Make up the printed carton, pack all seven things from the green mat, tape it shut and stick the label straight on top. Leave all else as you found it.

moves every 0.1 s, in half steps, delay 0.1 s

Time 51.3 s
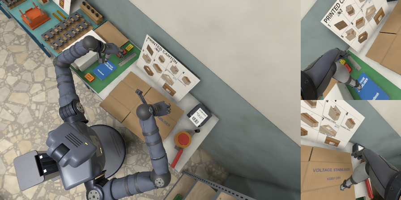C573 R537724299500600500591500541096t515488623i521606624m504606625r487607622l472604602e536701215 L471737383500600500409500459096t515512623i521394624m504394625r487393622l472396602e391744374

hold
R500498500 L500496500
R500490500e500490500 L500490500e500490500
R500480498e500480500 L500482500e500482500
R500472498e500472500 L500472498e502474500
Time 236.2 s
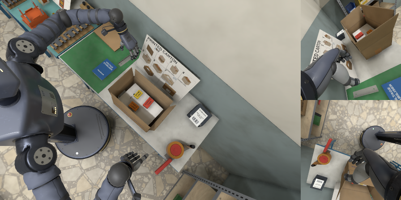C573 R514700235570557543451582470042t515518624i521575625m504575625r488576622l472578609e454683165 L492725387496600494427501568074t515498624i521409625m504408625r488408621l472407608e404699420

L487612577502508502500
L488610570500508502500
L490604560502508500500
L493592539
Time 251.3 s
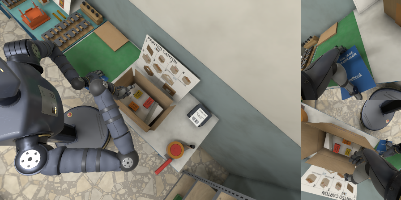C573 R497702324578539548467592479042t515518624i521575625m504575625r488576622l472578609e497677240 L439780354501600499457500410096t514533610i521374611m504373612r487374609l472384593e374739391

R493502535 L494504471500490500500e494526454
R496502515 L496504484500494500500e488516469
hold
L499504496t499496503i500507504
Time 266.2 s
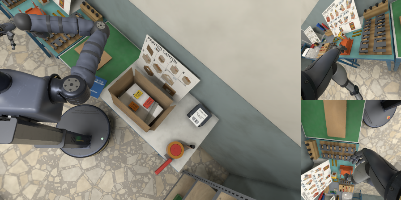C573 R378702412477538590509593464042t515518624i521575625m504575625r488576622l472578609e458677387 L324739410500600500490500400096t515536606i521371607m504370609r487369604l469375583e268722334

B497500502
B488500500
R502498498 B476500499
B463500499
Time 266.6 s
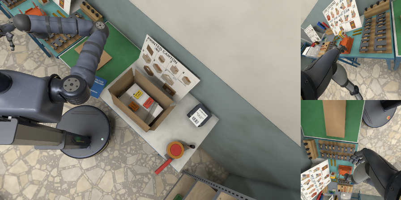C573 R378703408477538590509592463042t515518624i521575625m504575625r488576622l472578609e458677382 L324740406500600499491499400096t515536606i521371607m504370609r487369604l469375583e268722329

B453500499
B445500499
B440500499
B437500499
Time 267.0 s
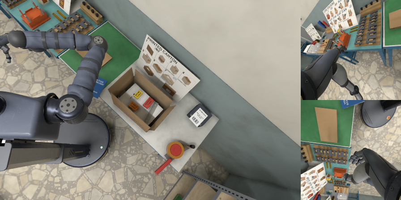C573 R378702387477538590509593464042t515518624i521575625m504575625r488576622l472578609e458677365 L324739385500600500490500400096t515536606i521371607m504370609r487369604l469375583e268722312

B438500499
B442500499
B448500499
B456500500
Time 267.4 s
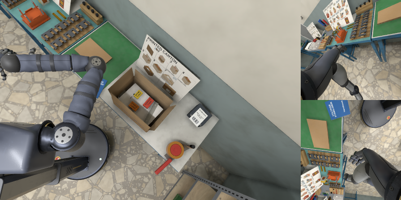C573 R378702359477537590509593464042t515518624i521575625m504575625r488576622l472578609e458677338 L324739358500600500490500400096t515536606i521371607m504370609r487369604l469375583e268722286

B467500500
B479500500
B492500499
B500500493
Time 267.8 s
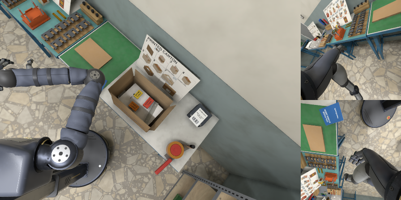C573 R378702346477537590509593464042t515518624i521575625m504575625r488576622l472578609e458677322 L324739345500600500490500401096t515536606i521371607m504370609r487369604l469375583e268722270

B502500482
L503502504500502500500 B502500467
B503500454
R505498495 B503500444
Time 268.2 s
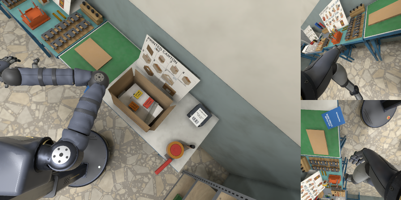C573 R386703349484538591507593463042t515518624i521575625m504575625r488576622l472578609e463677319 L333740351500600500482500402096t515536606i521371607m504370609r487369604l469375583e270722277

L504498501 B503500437
B504500431
R502500500 B504500427
R502500498500502500500 B504500426
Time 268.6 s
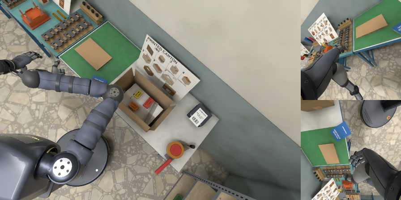C573 R415703346505538593498593462042t515518624i521575625m504575625r488576622l472578609e484677298 L363740361500600500460500408096t515536606i521371607m504370609r487369604l469375583e287722305

R502498498 B504500429
B504500434
B504500441
R498500500 B503500451
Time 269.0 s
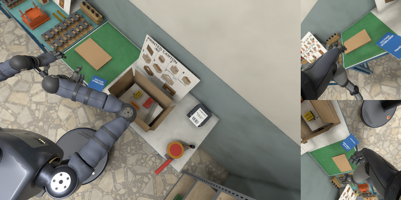C573 R439702339525538589490593464042t515518624i521575625m504575625r488576622l472578609e497677278 L392739364500600500442500418096t515536606i521371607m504370609r487369604l469375583e305722325

B502500463
R496500499 L496500499 B501500476
B501500489
R496500501500498500500
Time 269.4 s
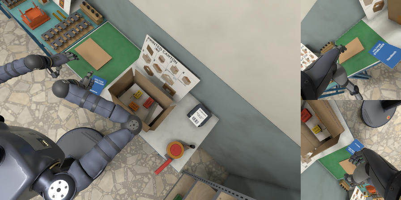C573 R448702334532538587487593465042t515518624i521575625m504575625r488576622l472578609e500677270 L403739364500600500436500423096t515536606i521371607m504370609r487369604l469375583e313722331

R496500503 L496500501
hold
hold
L502498500
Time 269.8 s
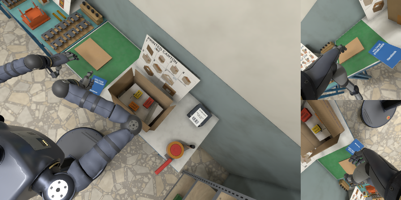C573 R448703335531538587487593465042t515518624i521575625m504575625r488576622l472578609e501677270 L402740364500600500436500423096t515536606i521371607m504370609r487369604l469375583e313722331

hold
hold
R494516501504498499500 L506506513
R488538500510496497500 L516514530
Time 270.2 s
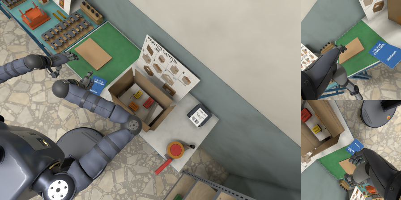C573 R447704335530537588488593466042t515518624i521575625m504575625r488576622l472578609e501678270 L403740365500600500436500423096t515536606i521371607m504370609r487369604l469375583e314722332

R480572499518494495500 L530524554500502500500
R472600500523490493500 L541532575
R465616499525488492500 L547540588500502498500
R463620495523490495500 L549542592500504498500
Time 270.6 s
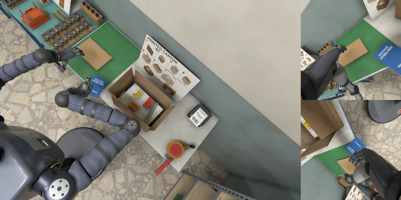C573 R442720335527523594494597478042t515518624i521575625m504575625r488576622l472578609e500686269 L410745377500600500435500424096t515536606i521371607m504370609r487369604l469375583e320723334

R464620485520492495500 L550542594
R469618478514492496500 L550542594
R474616471508494497500 L550542594502502498500
R475612467 L549542590502504498500
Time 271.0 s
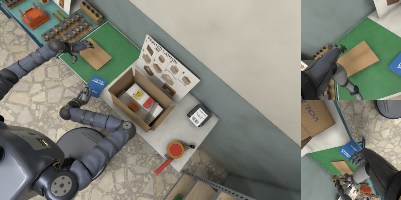C573 R434749331522509597498600491042t515518624i521575625m504575625r488576622l472578609e494707266 L422756401501600499433499425096t515536606i521371607m504370609r487369604l469375583e340723340

R477604467 L541544577
R482598472 L533544560
R489586481500500500500 L519546538502500500500
R495572491 L508546517
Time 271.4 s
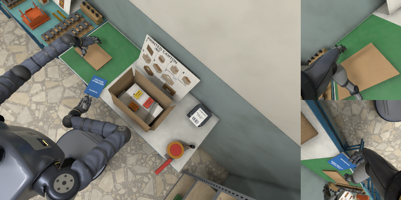C573 R430770326522508597499600492042t515518624i521575625m504575625r488576622l472578609e488719261 L429766414501600498432499426096t515536606i521371607m504370609r487369604l469375583e354720343

R498552498 L503538506
R500534500 L500528502
R500516500
L500504498
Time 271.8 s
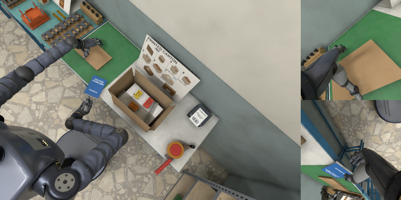C573 R430779325522508597499600492042t515518624i521575625m504575625r488576622l472578609e486722260 L429772415501600499432500426096t515536606i521371607m504370609r487369604l469375583e356721342

hold
hold
R505500520t500504500i500496500m500496500r500496500l500496500
R510500539t500505500i500495500m500495500r500495500l500495500
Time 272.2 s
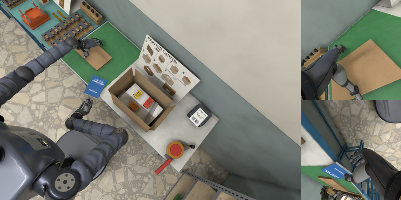C573 R430779327522509597498600492041t515519624i521574625m504574625r488575622l472577609e486722260 L430772415501600499432500426096t515536606i521371607m504370609r487369604l469375583e356721342

R510498545t500505500i500495500m500495500r500495500l500495500
R507500537t500505500i500495500m500495500r500495500l500495500
R506500527500498500500t500504500i500495500m500495500r500495500l500495500
R505498520t500504500i500495500m500495500r500495500l500495500
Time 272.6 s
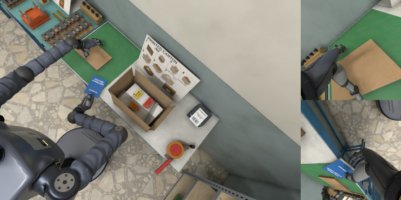C573 R432779335521509597499600492027t515525625i521567625m504567625r488568622l472570609e485720263 L429772415501600499432500426096t515536606i521371607m504370609r487369604l469375583e355722342

R503498510t500505500i500495500m500495500r500495500l500495500
Rt500505500i500495500m500495500r500495500l500495500
R500500500t499505500i500495500m500495500r500495500l500495500
Rt499505500i500495500m500495500r500495500l500495500
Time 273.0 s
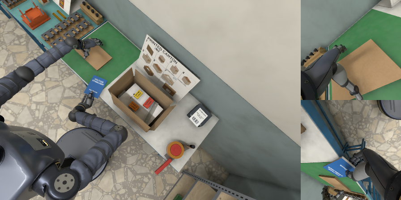C573 R432779337521509597499600492016t515531625i521561626m504561625r488562622l472564609e485719264 L429772415501600499432500426096t515536606i521371607m504370609r487369604l469375583e355721342

Rt500505500i500495500m500495500r500495500l500495500
Rt500505500i500494500m500495500r500495500l501495500
Rt500505500i500494500m500495500r500495500l501495500
Rm500499500r500495500l500495500
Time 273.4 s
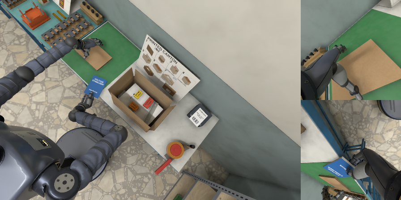C573 R432779337521509597499600492006t515535625i521556626m504556626r488557622l472558609e485719264 L430772415501600499432500426096t515536606i521371607m504370609r487369604l469375583e355721342

Rt501510497i500495498m500498499r500494500l500495500
Rt502520492i499491496m500496497r500497499
Rt503527488i499487494m500494497r501496498
Rr501495498l501498499
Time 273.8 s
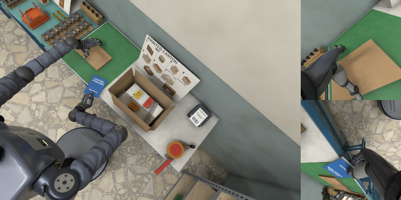C573 R432779337521508597499600492003t515536625i521554626m504555625r487554622l472553610e485719264 L429772415501600499432500426096t515536606i521371607m504370609r487369604l469375583e355721342

R500496498t503526489i499486494m501493497r501496498
R502484500
R502472502l500499500
R505456505t502526489i500485494
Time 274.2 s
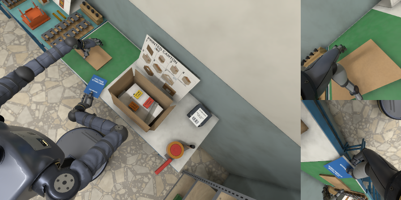C573 R433776337521509597499600492002t516537624i520555626m505554625r488553621l473552609e486719264 L430772415501600499432500426096t515536606i521371607m504370609r487369604l469375583e356721342

R505440507500502502500
R508420511m500495498r500499500l500499500
R510404517498504500500 L498500500
R515390520498506500500
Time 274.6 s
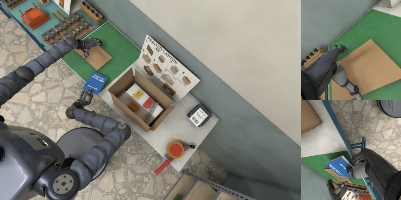C573 R434759339523510597498600491002t517537624i522555626m505554625r488553622l472551609e490710267 L429772415501600499432500426096t515536606i521371607m504370609r487369604l469375583e355721342

R517382522498506500500 L498502500
R518378524498506500500e518428524 L500508500
R516376524498506500500 L500514500
R518378524498506500500 L500518498
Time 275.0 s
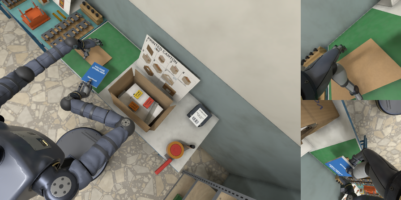C573 R438736343526512596497599489002t517537624i522555626m505554625r488553622l472551609e494699270 L429774415501600499432500426096t515536606i521371607m504370609r487369604l469375583e356722342

R521382519498506500500 L500520498
R536396509498510500500 L500518500
R554412496498514500500t500526489i497484493r500497499l500499500 L502516500
R576432481498520502500 L502514498
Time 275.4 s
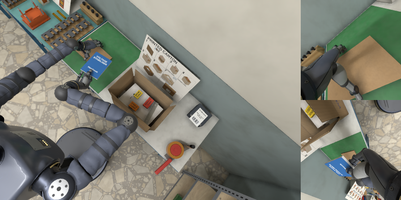C573 R446709346533515593495599486002t516537624i521555626m505554625r488552622l472551609e498682272 L429778415501600499432500426096t515536606i521371607m504370609r487369604l469375583e357722341

R594448466499524504500 L502510498
R605464455497522505500 L500510500
R610474446495518505500 L500510500
R611486440491514507500
